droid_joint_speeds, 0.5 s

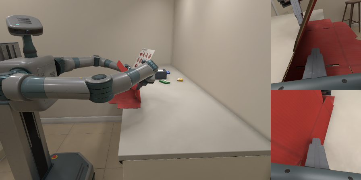R joints 90 15 -85 68 -51 69 -49, 659 113 920, -24 69 -68, 97 18 -17, 0. L joints 82 66 -95 93 -19 55 -92, 601 254 878, 9 -94 -33, -100 -9 -1, 0. Torso joints 550. Base. Camera 623 -914 1274, 2 94 -34, 100 -2 -2

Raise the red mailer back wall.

[-0.02, 0.00, 0.03, -0.04, 0.03, 0.04, -0.04, 1.00, 0.00, 0.00, 0.00, 0.00, 0.00, 0.00, 0.00, 1.00, 0.000, 0.000, 0.000, 0.000]
